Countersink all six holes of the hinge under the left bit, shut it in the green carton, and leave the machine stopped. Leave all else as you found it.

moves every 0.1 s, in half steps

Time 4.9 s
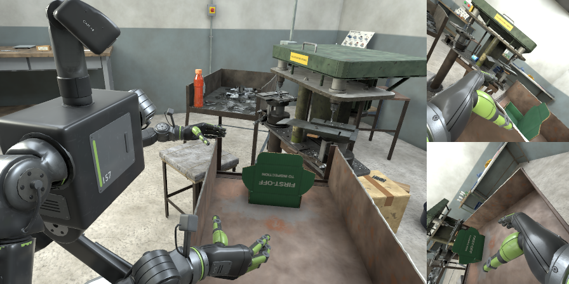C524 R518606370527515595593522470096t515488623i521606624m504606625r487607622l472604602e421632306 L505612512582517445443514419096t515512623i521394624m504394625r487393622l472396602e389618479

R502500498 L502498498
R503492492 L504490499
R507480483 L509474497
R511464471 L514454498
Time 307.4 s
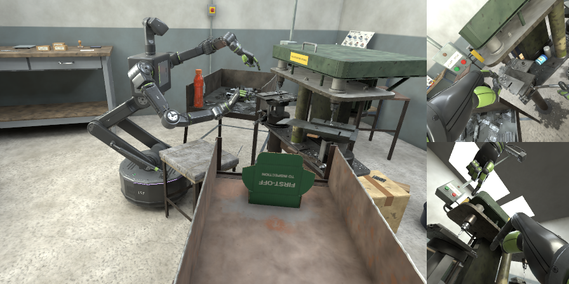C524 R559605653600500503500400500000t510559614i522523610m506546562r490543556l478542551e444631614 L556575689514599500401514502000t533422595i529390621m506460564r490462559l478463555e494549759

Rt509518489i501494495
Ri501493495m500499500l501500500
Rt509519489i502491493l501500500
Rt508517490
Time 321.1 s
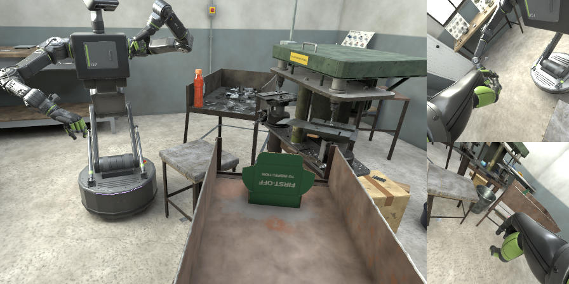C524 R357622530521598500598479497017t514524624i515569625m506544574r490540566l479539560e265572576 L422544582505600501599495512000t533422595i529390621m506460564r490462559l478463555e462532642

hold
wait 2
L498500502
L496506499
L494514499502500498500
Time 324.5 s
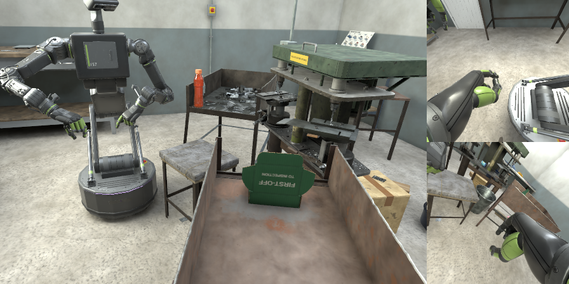C524 R357621530521598499598479497017t514524624i515569625m506544574r490540566l479539560e265572576 L385641616474587541565485574000t533422595i529390621m506460564r490462559l478463555e426617684

L501548541509452495500e444512588
L511548530505446493500e444504588
L525548523502440490500e445496586
L540548517498436487500e441490583
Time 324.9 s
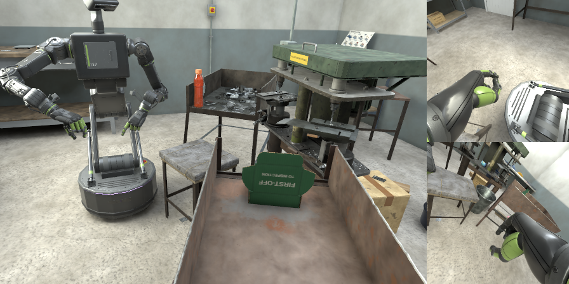C524 R357621530521598500598479497017t514524624i515569625m506544574r490540566l479539560e266572576 L387652623462587533529478593000t533422595i529390621m506460564r490462559l478463555e414618703

L552544517495436485500e442484579
L563540521491438480500e444478576
L572534529490442476500e445472572
L575524535490448476500e448468566
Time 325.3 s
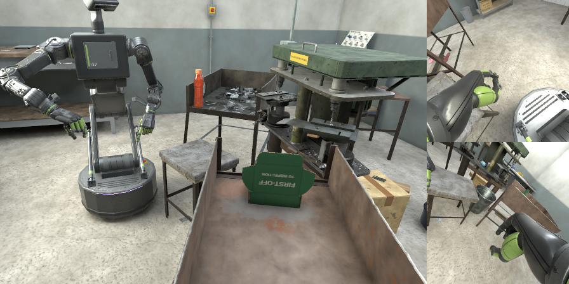C524 R357621530521598499598479497017t514524624i515569625m506544574r490540566l479539560e266572576 L400662627464593511481481596000t533422595i529390621m506460564r490462559l478463555e402614719

L576518542490454474500e449466560
L573510547491460472500e452464555
L566502550491466472500e457464549
L560498551490474474500e462464544
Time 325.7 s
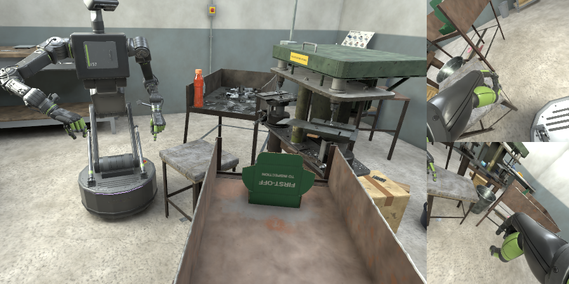C524 R357621530521598499598479497017t514524624i515569625m506544574r490540566l479539560e266572576 L417665637483598496450494586000t533422595i529390621m506460564r490462559l478463555e393606732

L552494550492480476500e465466537
L545490546496484479500e469468529
L538488541497486481500e471470525
L530488536497490483500e476474520
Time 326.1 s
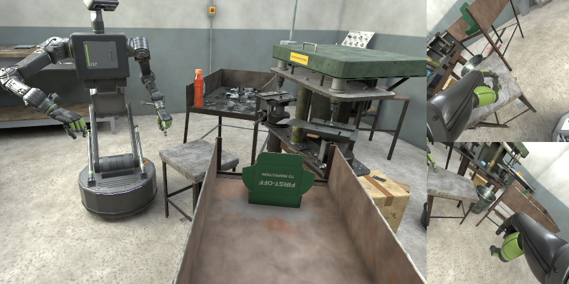C524 R357621530521598499598479497017t514524624i515569625m506544574r490540566l479539560e265572576 L428663647499600491439507579000t533422595i529390621m506460564r490462559l478463555e387599739

L523490528496494485500e481478517
L516490523498496489500e485484514
L511492516499496494500e488488508
L507496509499498496500e493494505
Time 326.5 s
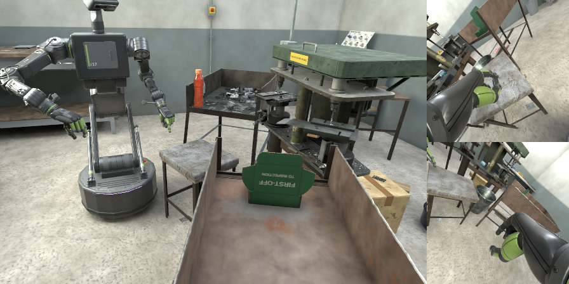C524 R357621530521598499598479497017t514524624i515569625m506544574r490540566l479539560e266572576 L432661652508599489437513576000t533422595i529390621m506460564r490462559l478463555e383595742

hold
hold
hold
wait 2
L502500498
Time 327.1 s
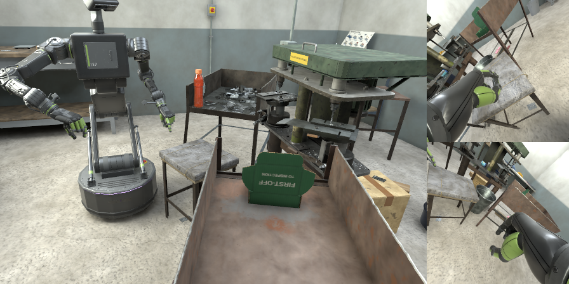C524 R357621530521598499598479497017t514524624i515569625m506544574r490540566l479539560e265572576 L433661653509599489437514576000t533422595i529390621m506460564r490462559l478463555e383594742

hold
L500500498
hold
hold
L494506513504500503500
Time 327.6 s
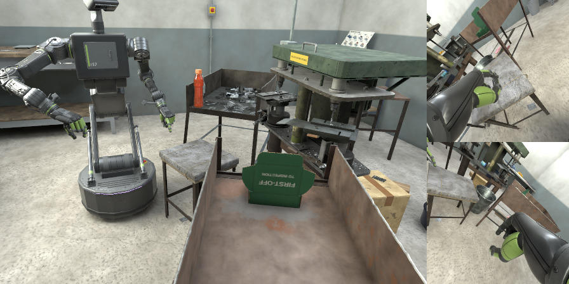C524 R357621530521598499598479497017t514524624i515569625m506544574r490540566l479539560e265572576 L433661652509599489437514576000t533422595i529390621m506460564r490462559l478463555e383595742

L485516528507500505500
L476528543512500510500
L471538552514500513500
L467548559518500513500
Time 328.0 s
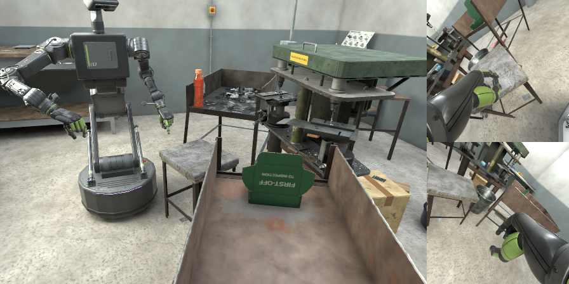C524 R357621530521598499598479497017t514524624i515569625m506544574r490540566l479539560e265572576 L428667661503600497436504577000t533422595i529390621m506460564r490462559l478463555e383591745

L467560559520500516500
L481574541520500516500
L494586523518500515500e545530484
L501584508516500513500e551538476
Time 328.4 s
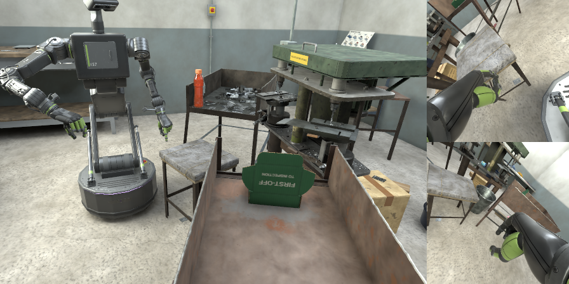C524 R357621530521598499598479497017t514524624i515569625m506544574r490540566l479539560e265572576 L423683671491599511436486576000t533422595i529390621m506460564r490462559l478463555e387592744

L506572503514500511500e542538471
L506554501511500508500
L504538501507500505500
L500518500
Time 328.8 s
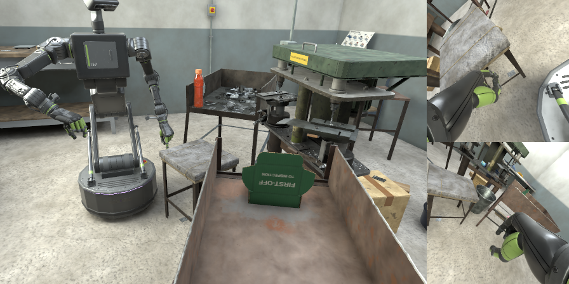C524 R357621530521598499598479497017t514524624i515569625m506544574r490540566l479539560e265572576 L423696672485597519438476574000t533422595i529390621m506460564r490462559l478463555e394599739

L500504498
hold
hold
hold
R500502500 L500502500
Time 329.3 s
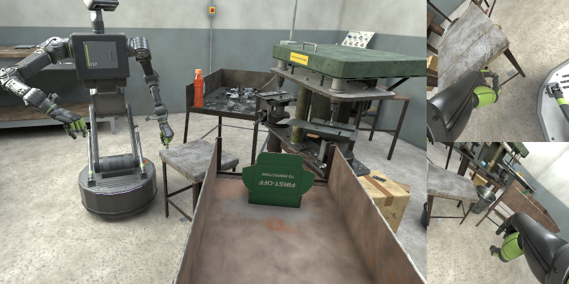C524 R357621530521598499598479497017t514524624i515569625m506544574r490540566l479539560e266572576 L423696672485597519438476574000t533422595i529390621m506460564r490462559l478463555e394600738

R500510500e500512500 L500510500e504510501
R500520500e500522500 L500518500e504520503
R500528500e500530500 L500526500e502530502
R500532500e500534500 L500532500e500536500
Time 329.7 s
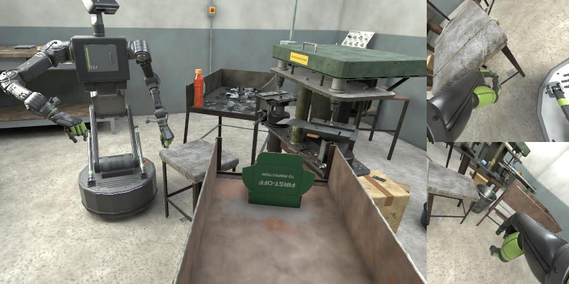C524 R357626530521598499598479497017t514524624i515569625m506544574r490540566l479539560e266576576 L423701672485597519438476574000t533422595i529390621m506460564r490462559l478463555e394603739

R500540500e500540500 L500540500e500540498
R500546500e502544500 L500546500e499544496
R500548498e502546500 L500548500e499546496
R500546498e502544500 L500546500e500544498
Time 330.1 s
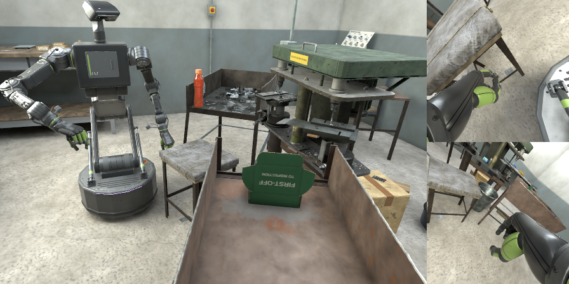C524 R357637530521598499598479497017t514524624i515569625m506544574r490540566l479539560e266586576 L423712672485597519438476574000t533422595i529390621m506460564r490462559l478463555e394613738

R500540498e500542500 L500542500e500542500
R500542500e500542500 L500542500e500542498
R500540500e500540500 L500538500e500540500
R500540500e500540500 L500538498e500540500
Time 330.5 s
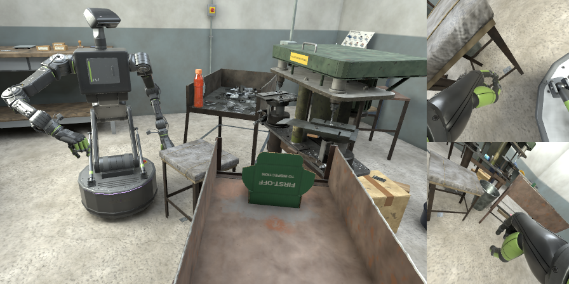C524 R357646530521598499598479497017t514524624i515569625m506544574r490540566l479539560e266595576 L423721672485597519438476574000t533422595i529390621m506460564r490462559l478463555e394622738

R500538498e500540500 L500538498e500540500
R500536498e500538500 L500538500e500540500
R500540500e500540500 L500540500e500540500
R500540500e500540500 L500540500e500542500
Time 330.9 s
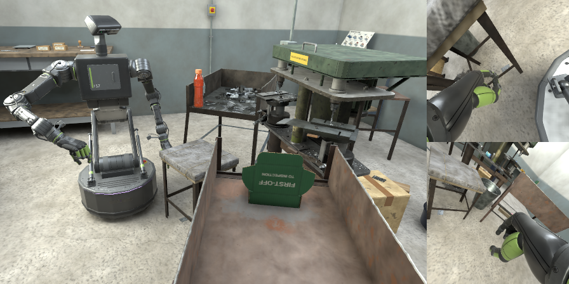C524 R357655531521598499598479497017t514524624i515569625m506544574r490540566l479539560e266603576 L423730672485597519438476574000t533422595i529390621m506460564r490462559l478463555e394630738

R500540500e498540500 L500538498e500542500
R500540498e500542500 L500540500e500542500
R500542500e500542500 L500540500e500542500
R500544500e500544500 L500542500e500542500
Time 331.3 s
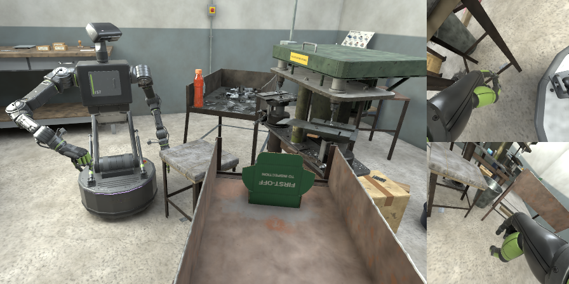C524 R357662531521598499598479497017t514524624i515569625m506544574r490540566l479539560e266612576 L423737672485597519438476574000t533422595i529390621m506460564r490462559l478463555e394640738

R500540498e500542500 L500540500e500542500
R500542498e500542500 L500542500e500542500
R502538500e500540500 L500540500e500542500
R500540500e500542500 L500540500e500542500
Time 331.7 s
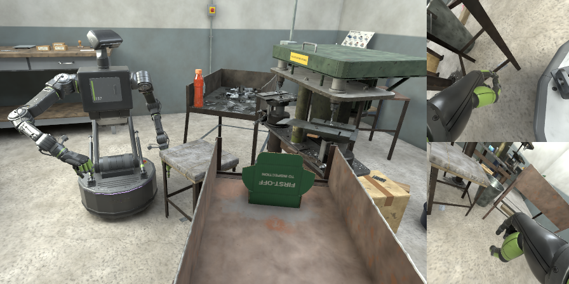C524 R357671531521598499598479497017t514524624i515569625m506544574r490540566l479539560e266621576 L423746672485597519438476574000t533422595i529390621m506460564r490462559l478463555e394649738

R500542498e500542500 L500540500e500542500
R500542498e500542500 L500540500e500542500
R500542500e500542500 L500542498e500544498
R500540500e500542500 L502540498e500542500
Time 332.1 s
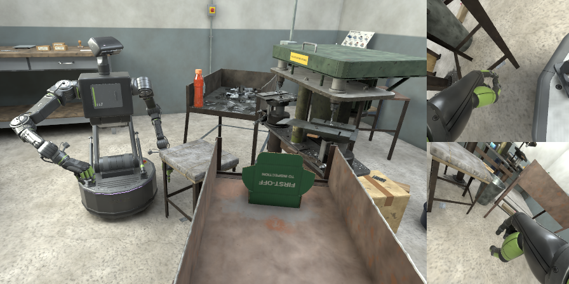C524 R357682530521598499598479497017t514524624i515569625m506544574r490540566l479539560e266631576 L423757672485597519438476574000t533422595i529390621m506460564r490462559l478463555e394658738

R500540500e500542500 L500540500e500542500
R502542500e500542500 L500540500e500542500
R500542498e500542500 L500542500e500542500
R500542498e500542500 L500540500e500542500
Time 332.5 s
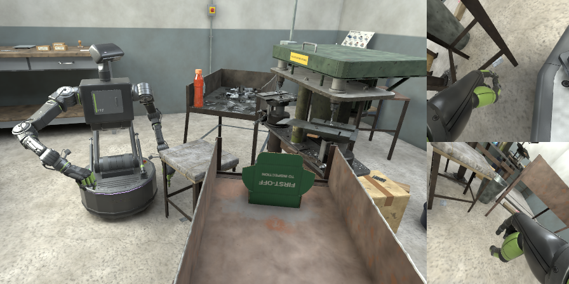C524 R357691530521598499598479497017t514524624i515569625m506544574r490540566l479539560e266640576 L423766672485597519438476574000t533422595i529390621m506460564r490462559l478463555e394667738

R500538500e500540500 L500536500e502540502
R500532500e498536498 L500530500e501536504
R500522498e498528498 L500524500e501530504
R500514498e498518500 L500514500e500520502
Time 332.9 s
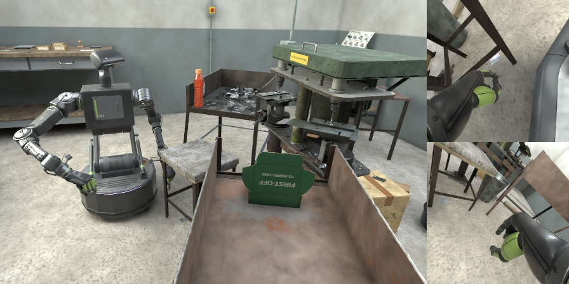C524 R357697530521598499598479497017t514524624i515569625m506544574r490540566l479539560e265648576 L423772672485597519438476574000t533422595i529390621m506460564r490462559l478463555e394675739

R500508500 L502506500e500508500
Le500502498
hold
hold
hold
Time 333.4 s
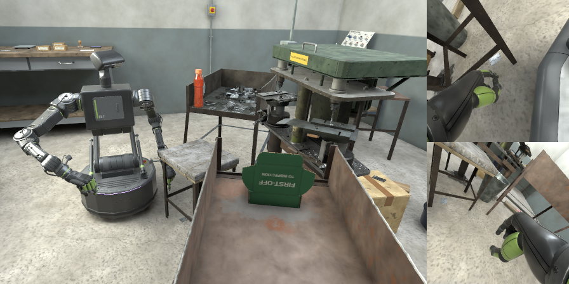C524 R357697531521598499598479497017t514524624i515569625m506544574r490540566l479539560e265648576 L424772672485597519438476574000t533422595i529390621m506460564r490462559l478463555e394676739

L502516502502500502500
L503532507505500505500
R502500498 L504550513507500507500
L504562515509500508500
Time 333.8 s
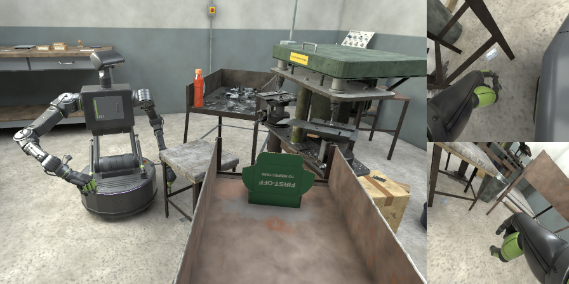C524 R357697530521598499598479497017t514524624i515569625m506544574r490540566l479539560e265648576 L424781674481596523439470573000t533422595i529390621m506460564r490462559l478463555e397678736

L505566515511500508500
L505560515511500508500
L506546513507500505500
L503532509504500503500
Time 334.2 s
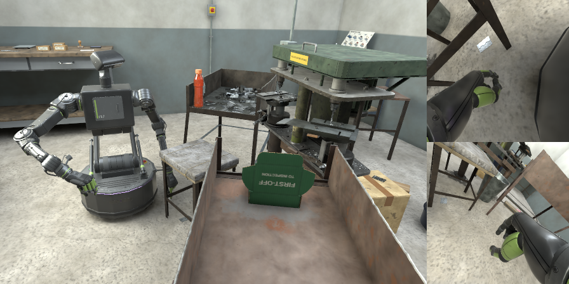C524 R357697530521598499598479497017t514524624i515569625m506544574r490540566l479539560e266648576 L425792677476593528440463571000t533422595i529390621m506460564r490462559l478463555e403683730

L501516504
L500504500502500500500
hold
hold
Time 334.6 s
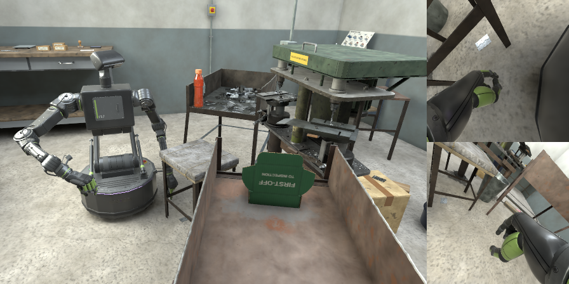C524 R357697530521598499598479497017t514524624i515569625m506544574r490540566l479539560e266648576 L425794677476593529440462571000t533422595i529390621m506460564r490462559l478463555e403684728

hold
Lt505498500i500494497m500501505r500501501
Lt514491496i499487493m499496534r500503515l501501504
Lt520484491i498475484m499455561r498481552l497495532
Lt518480483i498475481m499396539r493427557l488459550
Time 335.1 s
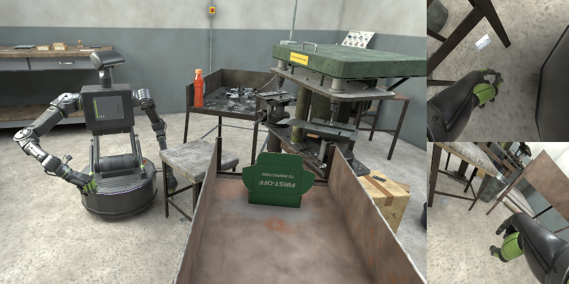C524 R357697530521598499598479497017t514524624i515569625m506544574r490540566l479539560e266648576 L425794677476593529440462571000t550411591i528371610m505441616r489460595l474465574e403684728

Lt510481480i499482485m499392503r493393523l485420531
Li499491491r494412488l485421500
Lt498494494i500496495l489453481
Lm500494494r499488489
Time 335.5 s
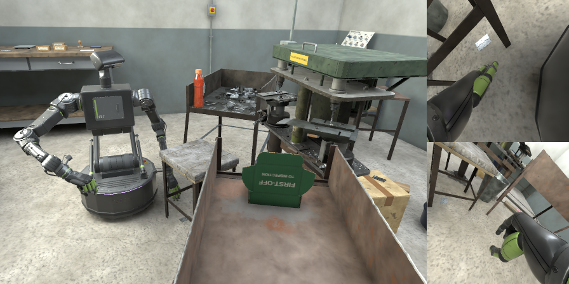C524 R357697530521598499598479497017t514524624i515569625m506544574r490540566l479539560e266648576 L425794677476593529440462571028t556396573i527357598m504348604r482358600l461380589e403684728

L502500498t499501502l499495494
L506510489496500497500t501501501r500498498
L512520480493500495500
L515528470489500492500t500500499
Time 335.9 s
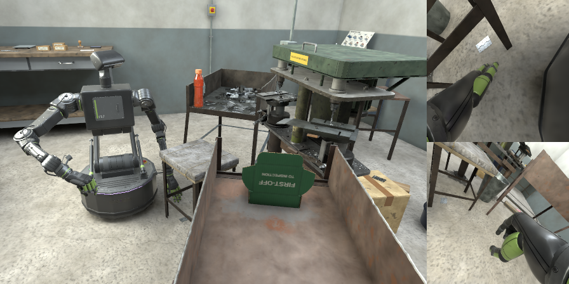C524 R357697530521598499598479497017t514524624i515569625m506544574r490540566l479539560e266648576 L426797674478594526439466572030t557396575i527357597m504347602r482355597l461377585e403686726

L518532467488500490500t499500500
L518530467488500490500
L520526467488500490500
L520522465488500488500
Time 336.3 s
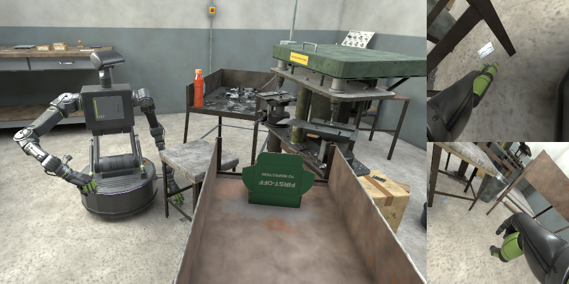C524 R357698530521598499598479497017t514524624i515569625m506544574r490540566l479539560e266648576 L431804666486598517437478575030t555396575i527357597m504347602r482355597l461377585e402691718

L521520463488500488500
L520520465488500490500
L522518465486500489500
L520516467488500490500
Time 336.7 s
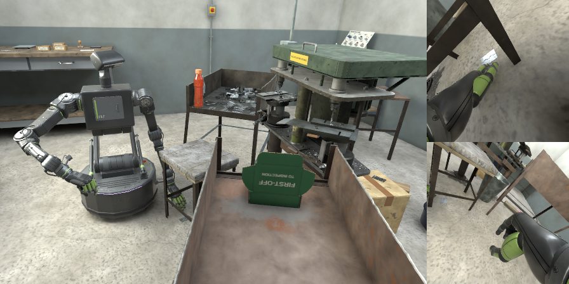C524 R357698530521598499598479497017t514524624i515569625m506544574r490540566l479539560e266648576 L435808658494600507436491576030t555396575i527357597m504347602r482355597l461377585e400695709

L518514469490500490500
L517510472492500490500
L515510474491500492500
L517510474493500493500
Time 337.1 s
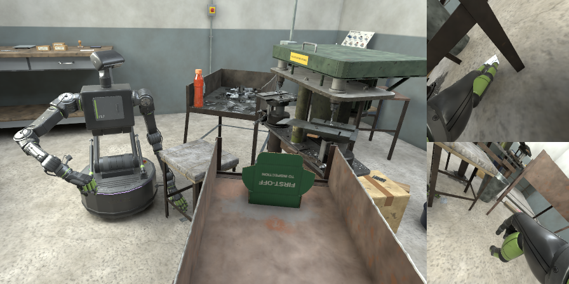C524 R357698530521598499598479497017t514524624i515569625m506544574r490540566l479539560e266648576 L439811652500600500436500577030t555396575i527357597m504347602r482355597l461377585e400698700

L519508475493500493500
L516510476493500495500
L513512482495500495500
L510510488497500495500
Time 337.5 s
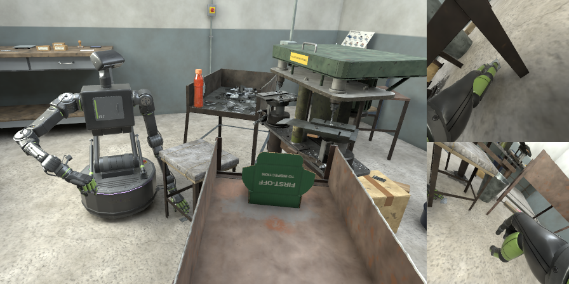C524 R357698530521598499598479497017t514524624i515569625m506544574r490540566l479539560e266648576 L442813647504600496436506576030t555396575i527357597m504347602r482355597l461377585e403699691

L505510495
L502512498
L502510498
L502506500
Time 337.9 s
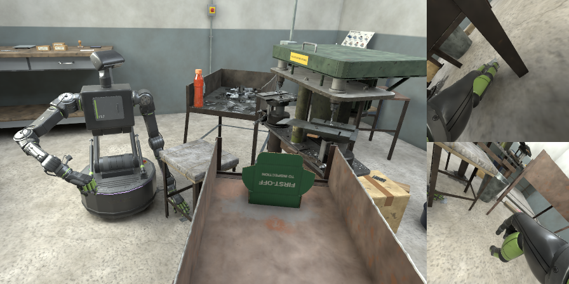C524 R357698530521598499598479497017t514524624i515569625m506544574r490540566l479539560e266648576 L442816646505600495436507577030t555396575i527357597m504347602r482355597l461377585e407699684

hold
hold
hold
L503500494504500503500
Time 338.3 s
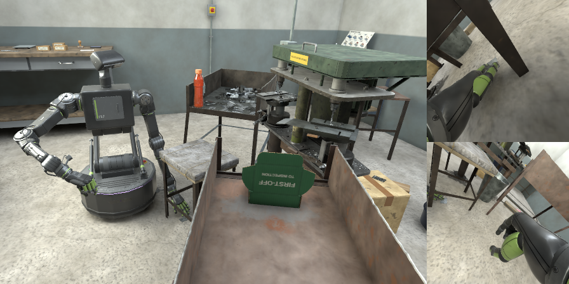C524 R357698530521598499598479497017t514524624i515569625m506544574r490540566l479539560e266648576 L443816647504600496436506577030t555396575i527357597m504347602r482355597l461377585e408699683

L506502489505500505500
L504506490505500505500
L500508498505500505500
L500506502505500505500r500500501
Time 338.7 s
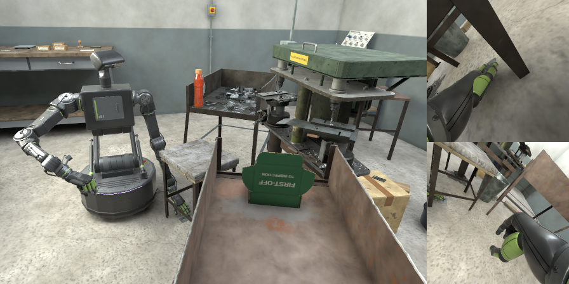C524 R357698530521598499598479497017t514524624i515569625m506544574r490540566l479539560e266648576 L443817645502600499436502577031t555396575i527357596m504344598r482355597l461377585e410699679

Li500501501
hold
Li500501502m500504505r501500500
Li500500501m500505506
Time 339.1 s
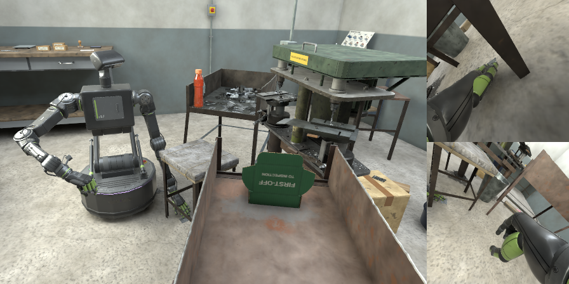C524 R357698530521598499598479497017t514524624i515569625m506544574r490540566l479539560e266649576 L443817645502600499436502577031t555396575i527357597m504343598r482355597l461377585e410698679

Li499500501
Li499500500m500506507
Li499501501m500507508
Li500502502
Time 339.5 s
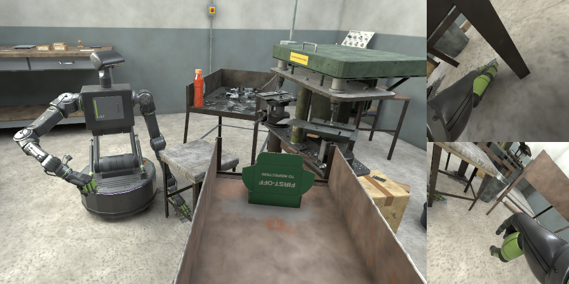C524 R357698530521598499598479497017t514524624i515569625m506544574r490540566l479539560e266649576 L444817645502600499436502577031t555396575i526357598m504344599r483354597l461377585e410698679

Li500499499m500508509r499500500
Li500499499m500508509
L490502512505500505500m500509509
L482500521507500507500m500509510
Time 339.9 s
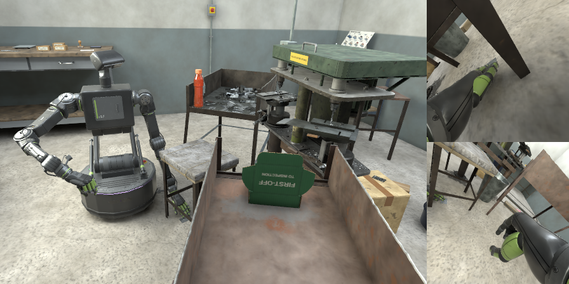C524 R357698530521598499598479497017t514524624i515569625m506544574r490540566l479539560e266649576 L443816646501600499436501577031t555396575i527356597m505345600r482354597l461377585e409699681

L477498526509500508500r500501500
L477498528511500508500m500509510
L476498530508500510500
L476498530508498510500m500510510
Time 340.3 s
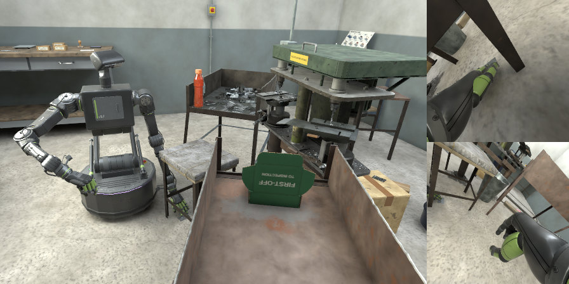C524 R357698530521598499598479497017t514524624i515569625m506544574r490540566l479539560e266649576 L440815651498600503436496577031t555396575i527356597m505345600r482355597l461377585e405699692

L478498531509498508500m500510510
L479498529509500508500
L477498528510500510500
L479498529512500510500
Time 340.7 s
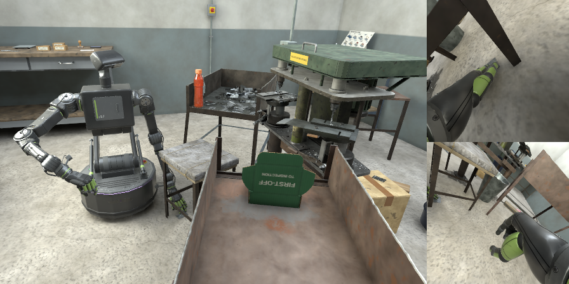C524 R357698530521598499598479497017t514524624i515569625m506544574r490540566l479539560e266649576 L436813656494600507436491577030t555396575i527356597m505347602r482355597l461377585e402698700

L480496531512500510500m500509509
L480494531512500512500
L481494529514498513500
L479494529514498513500m499509509
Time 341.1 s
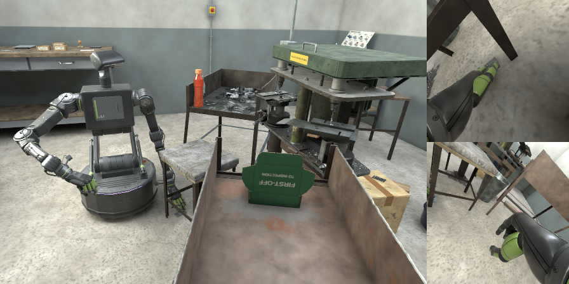C524 R357698530521598499598479497017t514524624i515569625m506544574r490540566l479539560e266649576 L433810661489598514437483576030t555396575i527356597m505347602r482355597l461377585e403696707

L479494529514500513500
L481494529514500513500
L481494529514500513500
L481494529514500513500
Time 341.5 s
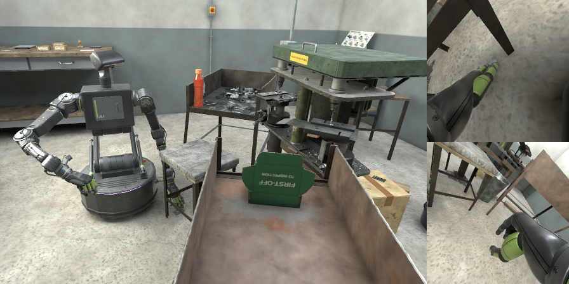C524 R357698530521598499598479497017t514524624i515569625m506544574r490540566l479539560e266649576 L430808666484597520438474574030t555396575i527356597m504347602r482355597l461377585e405693712

L481494529516498513500
L483492528518498515500m499508509
R500500500 L481492529518500515500
L481492529518500515500
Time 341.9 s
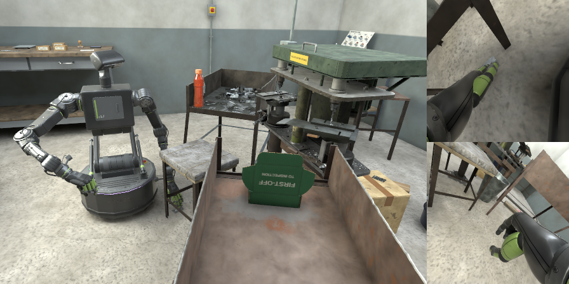C524 R357697530521598499598479497017t514524624i515569625m506544574r490540566l479539560e266648576 L428805671477593528441463572031t555396575i527356597m504346601r482355597l461377585e408691716

L481492529518498515500m499508509
L481492529518500515500m500510510
L481492529518500515500
L481492529518498515500
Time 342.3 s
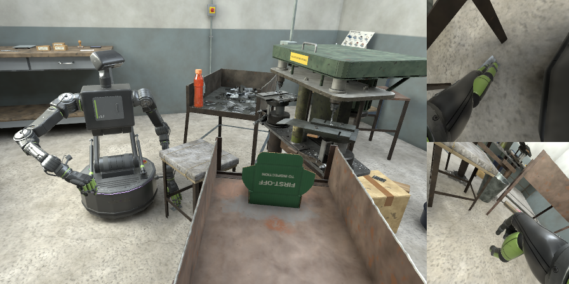C524 R357698531521598499598479497017t514524624i515569625m506544574r490540566l479539560e265649576 L425802675471589536443454568030t555396575i527356597m504347602r482355597l461377585e412688719

L478492531518498515500m500508508
L479492529520500516500m500509508
L481492529520500516500m500508508
L479492529520500516500
